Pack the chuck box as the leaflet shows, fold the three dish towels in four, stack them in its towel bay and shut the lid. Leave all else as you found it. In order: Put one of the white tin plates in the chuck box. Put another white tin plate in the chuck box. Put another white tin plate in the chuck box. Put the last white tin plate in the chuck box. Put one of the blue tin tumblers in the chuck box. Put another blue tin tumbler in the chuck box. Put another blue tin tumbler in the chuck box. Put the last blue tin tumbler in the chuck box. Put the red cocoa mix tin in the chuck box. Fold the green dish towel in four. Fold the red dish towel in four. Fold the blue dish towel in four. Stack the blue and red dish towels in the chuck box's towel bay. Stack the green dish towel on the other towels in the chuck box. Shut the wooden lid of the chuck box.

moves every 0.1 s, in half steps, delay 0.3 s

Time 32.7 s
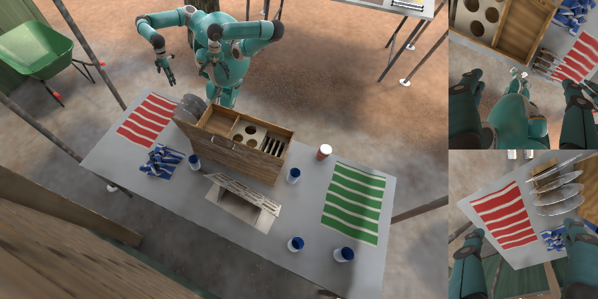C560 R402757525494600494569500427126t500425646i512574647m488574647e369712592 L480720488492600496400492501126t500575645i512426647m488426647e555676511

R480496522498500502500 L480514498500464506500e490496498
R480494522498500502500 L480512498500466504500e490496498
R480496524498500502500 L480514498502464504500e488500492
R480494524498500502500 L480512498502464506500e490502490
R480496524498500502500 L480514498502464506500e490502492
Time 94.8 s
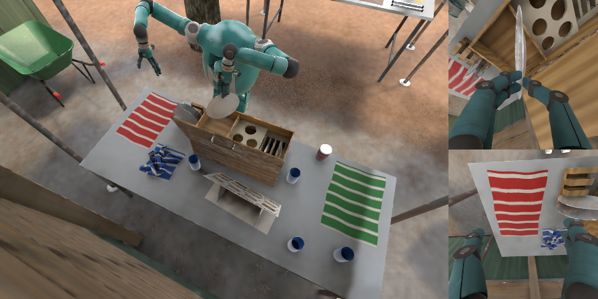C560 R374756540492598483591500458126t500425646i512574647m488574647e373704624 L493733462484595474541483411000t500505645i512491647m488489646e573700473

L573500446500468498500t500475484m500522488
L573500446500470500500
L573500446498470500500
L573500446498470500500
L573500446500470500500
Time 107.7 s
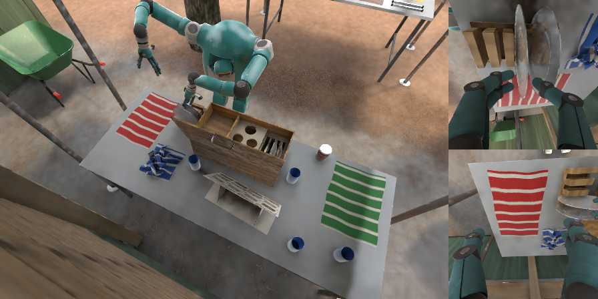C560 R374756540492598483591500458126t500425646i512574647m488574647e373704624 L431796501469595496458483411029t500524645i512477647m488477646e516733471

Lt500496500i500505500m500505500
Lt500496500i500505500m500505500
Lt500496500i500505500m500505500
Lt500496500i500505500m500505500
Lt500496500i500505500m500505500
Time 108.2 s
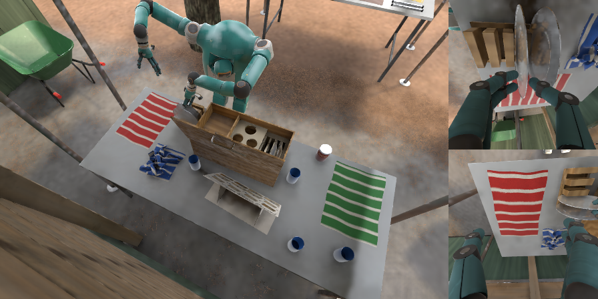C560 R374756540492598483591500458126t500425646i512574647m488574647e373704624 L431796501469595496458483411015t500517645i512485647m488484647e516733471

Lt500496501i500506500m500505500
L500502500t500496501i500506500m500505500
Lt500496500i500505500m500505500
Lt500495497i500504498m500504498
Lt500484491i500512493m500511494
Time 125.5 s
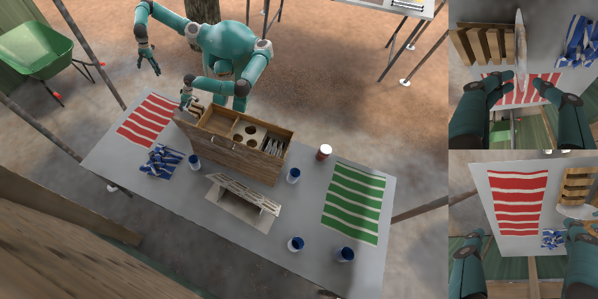C560 R374756540492598483591500458126t500425646i512574647m488574647e373704624 L426791491469595496458482411030t500524645i512477646m488477647e516731471

hold
hold
Lt500495500i500505500m500505500
hold
Lt500495500m500505500
Lt500495500i500505500m500505500
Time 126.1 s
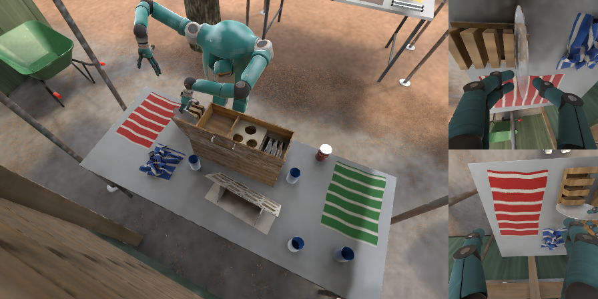C560 R374756540492598483591500458126t500425646i512574647m488574647e373704624 L426796491469595496458482411029t500524645i512477646m488477647e515734471

Lt500495500i500505500m500505500
Lt500495500m500505500
Lt500495500i500505500m500506500
Lt500495500i500505500m500506500
Lt500495500i500505500m500506500
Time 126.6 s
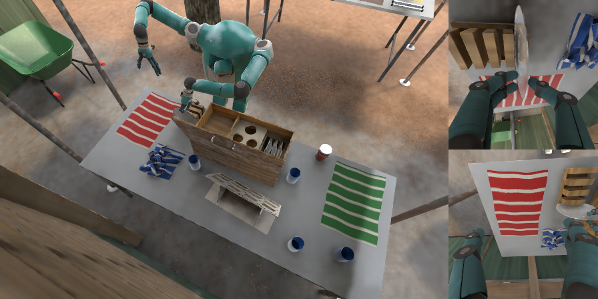C560 R374756540492598483591500458126t500425646i512574647m488574647e373704624 L426796491469595496458482411014t500516645i512485646m488485647e515734471

Lt500495500i500505500m500506500
Lt500495500i500505500m500506500
Lt500501500i500505500m500501499
Lt500494497i500504498m500506497
Lt500482491i500512494m500514493
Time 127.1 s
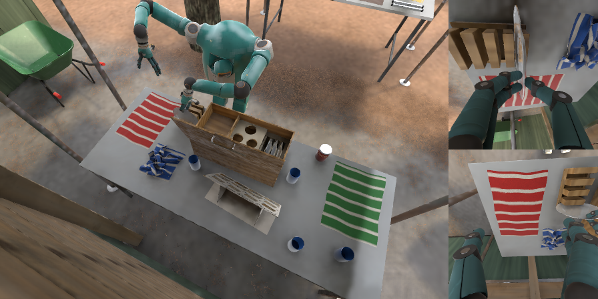C560 R374756540492598483591500458126t500425646i512574647m488574647e373704624 L426796491469595496458482411002t500510646i512491647m488491647e515734471

Lt500472483i500518490m500521489
Lt500472482i500520489m500522488
Lt500472483i500521489m500523488
Lt500473483
hold
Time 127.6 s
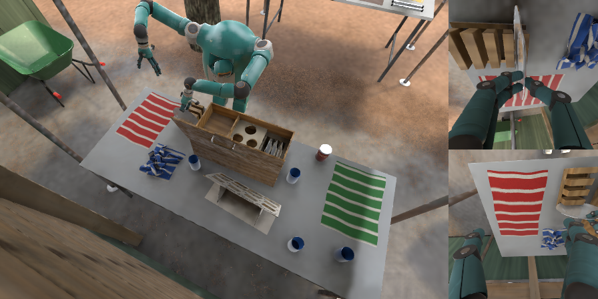C560 R374756540492598483591500458126t500425646i512574647m488574647e373704624 L426796491469595496458482411000t500508645i512493646m488493647e515734471

hold
L498486500
L498474500
L500466498
L500464500502498498500
L498454500
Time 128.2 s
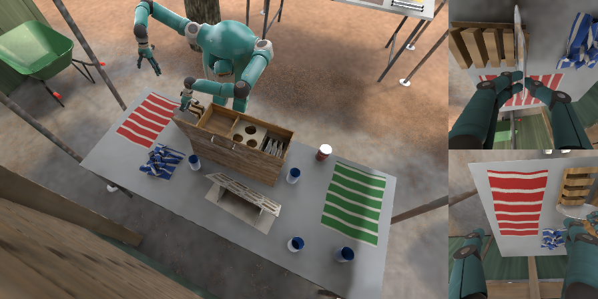C560 R374756540492598483591500458126t500425646i512574647m488574647e373704624 L426794491469595496458482411000t500508645i512493646m488493647e515734471

L498446500500500500500
L500434498
L500420498
L500414498
L500412498
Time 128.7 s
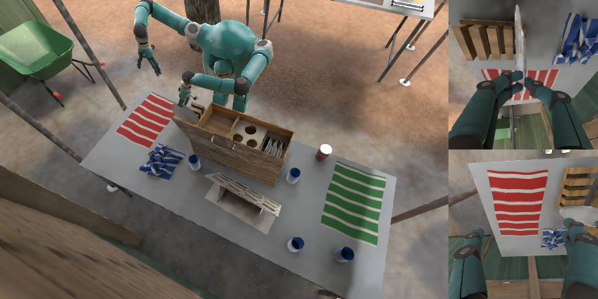C560 R374756540492598483591500458126t500425646i512574647m488574647e373704624 L426782491469595496459483411000t500508645i512492646m488493647e515727471

L498412498
L498410498
L500412498
L503412496500498500500
L516418489500494500500
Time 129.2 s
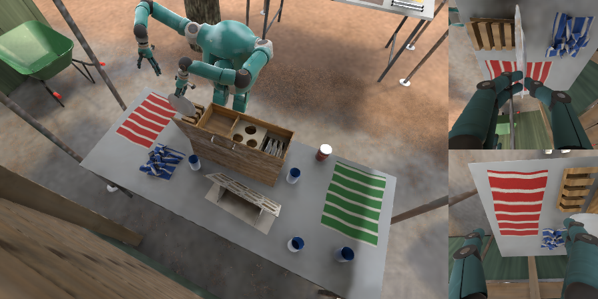C560 R374756540492598483591500458126t500425646i512574647m488574647e373704624 L425759490469595496458483411000t500508645i512492646m488493647e515715473

L532428479500488500500
L552450469500480500500t500474484i500522488
L568470461500474498500
L575482456500472498500
L575486456500470500500e570484486
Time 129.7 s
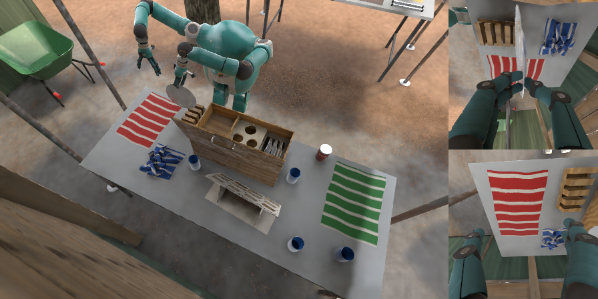C560 R374756540492598483591500458126t500425646i512574647m488574647e373704624 L430737487469595494464483408000t500508645i512492646m488493647e518704475

L572490460500470500500
L569494464500470498500
L568502463500468498500
L565502465500468498500
L565500465500470498500
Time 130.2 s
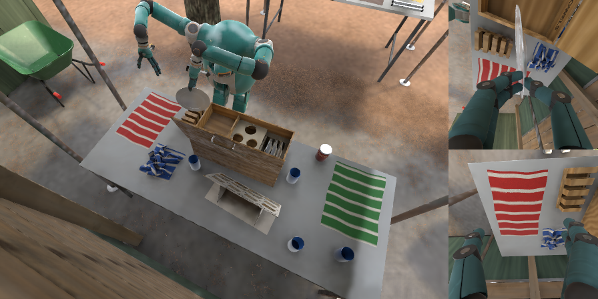C560 R374755540492598483591500458126t500425646i512574647m488574647e373704624 L450733476472595486491483402000t500508645i512493646m488493647e536699471

L567500465500470498500
L567500465500468500500
L565500465500468500500
L565500465500468498500
L565500465500470498500
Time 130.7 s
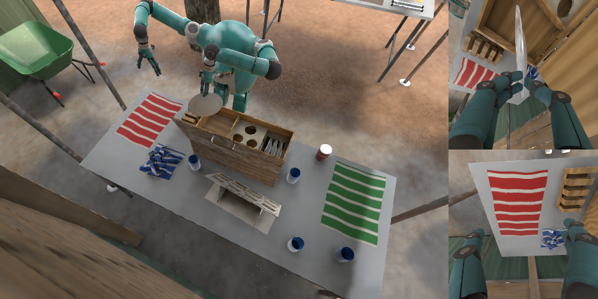C560 R374756540492598483591500458126t500425646i512574647m488574647e373704624 L469733466478595479519483403000t500508645i512493646m488493647e551699470

L565500465500470500500
L565500465500468500500
L565502465500468498500
L565500465500470498500
L566500463500470500500
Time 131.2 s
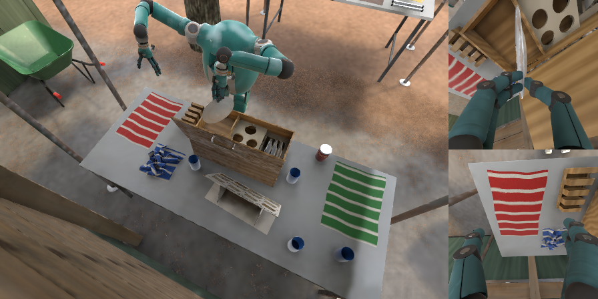C560 R374756540492598483591500458126t500425646i512574647m488574647e373704624 L487734457485595473547483413000t500508645i512492646m488493647e566699471

L566500463500468500500e544494518
L565502465500468498500e540496517
L565500465498468498500
L569500464498470500500
L574502460500474500500
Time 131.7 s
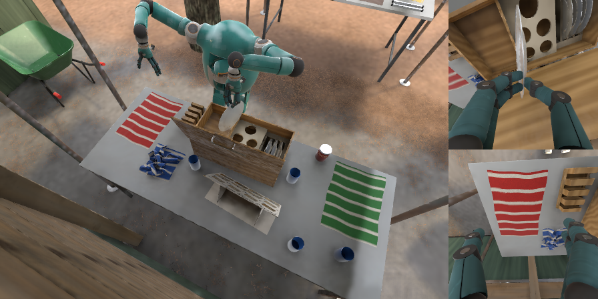C560 R374756540492598483591500458126t500425646i512574647m488574647e373704624 L505734447493595471570484431000t500508645i512493646m488493647e578700475

L576506459502480500500
L576508459502486502500
L578508459500492502500
L578508459500494502500
L576512461502494502500
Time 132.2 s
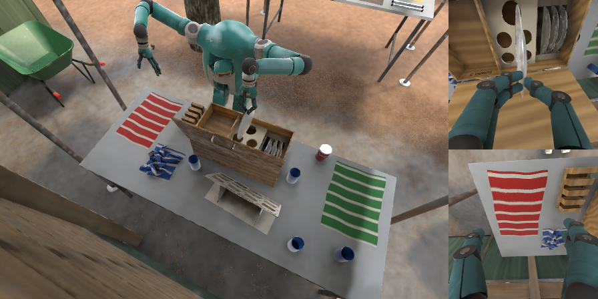C560 R374756540492598483591500458126t500425646i512574647m488574647e373704624 L524735436500596470585484449000t500508645i512493646m488493647e589701479

L571518464502494502500
L552534473
L531548483500498500500t500475485i500522487m500524487
L513554494
L504554501
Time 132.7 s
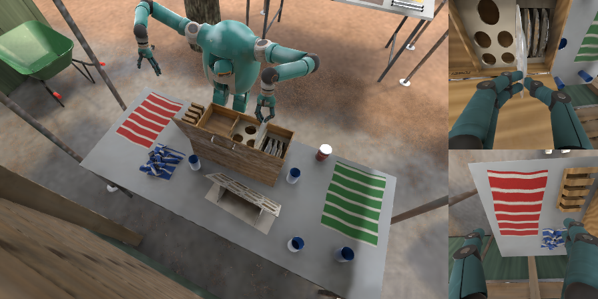C560 R374756540492598483591500458126t500425646i512574647m488574647e373704624 L544739426499596472588487454000t500508645i512493646m488493647e601705486

L500554500
L500550500
L500530502e505500505
L500510502
hold
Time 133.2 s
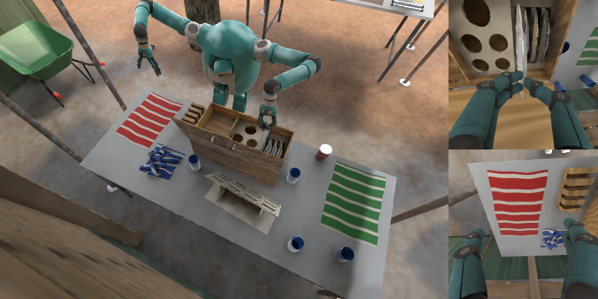C560 R374756540492598483591500458126t500425646i512574647m488574647e373704624 L547754424499596472588487454000t500508645i512493646m488493647e605708488

hold
hold
hold
L498498500
L498498498
hold
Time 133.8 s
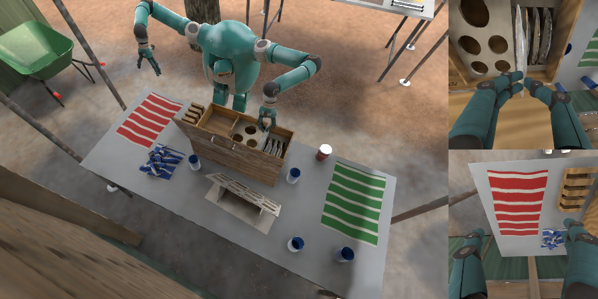C560 R374756540492598483591500458126t500425646i512574647m488574647e373704624 L547757425499596472588487454000t500508645i512493646m488493647e605709488

hold
hold
L500508502
L502518502
L502524500498498498500
L502524500
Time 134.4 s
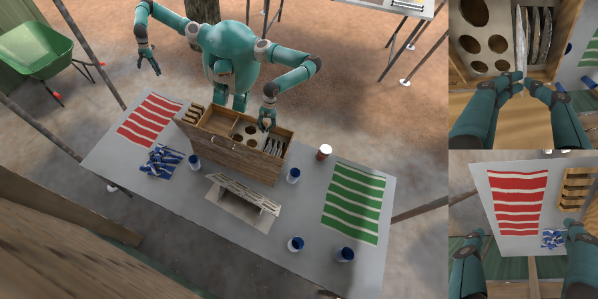C560 R374756540492598483591500458126t500425646i512574647m488574647e373704624 L547757424499596472588487455000t500508645i512493646m488493647e605709488

L500526502
L500528500
L500528500
L500528502
L500528502
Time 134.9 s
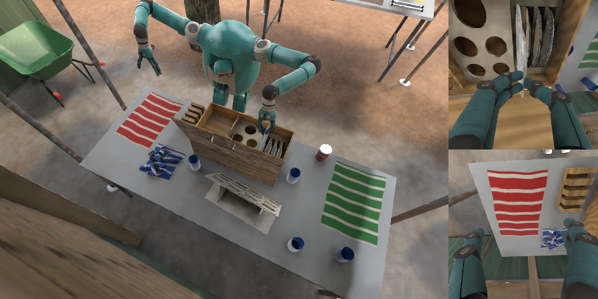C560 R374756540492598483591500458126t500425646i512574647m488574647e373704624 L547763424500596471588486455000t500508645i512493646m488493647e605710488

L500530500
L500528500
L500528500
L500528500
L500528500
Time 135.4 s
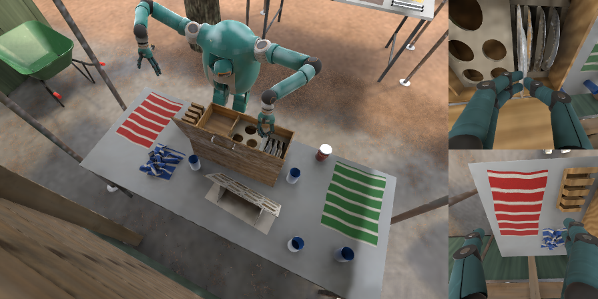C560 R374756540492598483591500458126t500425646i512574647m488574647e373704624 L547771424501596471588486455000t500508645i512493646m488493647e606712488

L500528502
L500528502
L500526500
L500526502
L498524502
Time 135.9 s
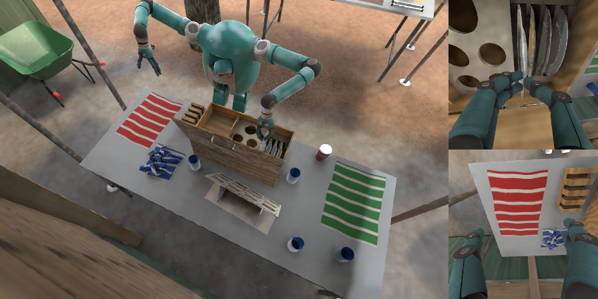C560 R374756540492598483591500458126t500425646i512574647m488574647e373704624 L547779424501596471588486456000t500508645i512493646m488493647e605714487

L498522500498500498500
L498520500
L498518502498502498500
L500518502499500496500e495500495
L500520502499500496500e491500492
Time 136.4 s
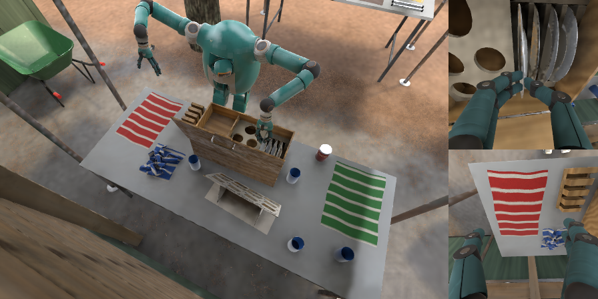C560 R374756540492598483591500458126t500425646i512574647m488574647e373704624 L547786424502595470588485456000t500508645i512493646m488493647e605717486

L498518500
L500518502498500498500
L500520502499500496500
L500520502499500496500
L500512500
